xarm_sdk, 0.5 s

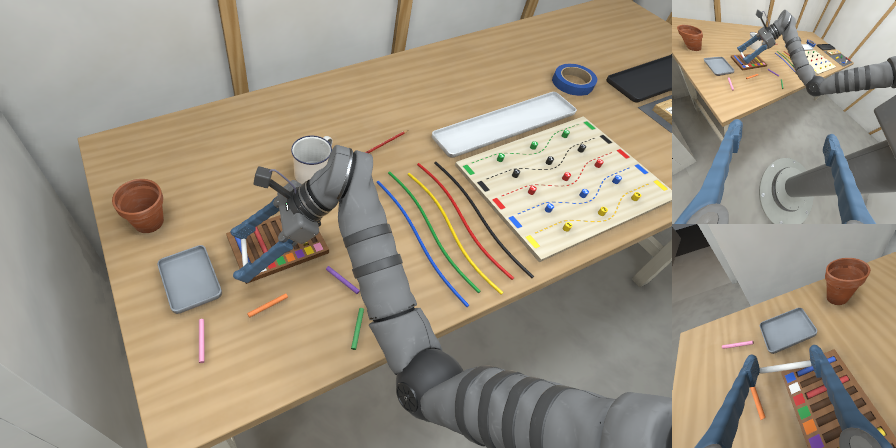R 674 -342 85, 54 50 -68, 67 -74 -1, 79. L 419 120 258, -2 -84 -54, -97 -12 22, 124. Camera 301 -14 795, 30 -53 -80, -85 -52 3
right.set_servo_cartesian([673.8, -341.6, 85.0, -179.3, -47.2, 41.4])
right.set_gripper_position(540)
left.set_servo_cartesian([419.2, 120.3, 257.8, 157.9, -54.1, -65.0])
left.set_gripper_position(850)

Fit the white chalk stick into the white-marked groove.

right.set_servo_cartesian([705.3, -394.2, 54.4, -179.6, -48.1, 55.8])
right.set_gripper_position(514)
left.set_servo_cartesian([419.2, 120.2, 257.8, 157.8, -54.1, -65.0])
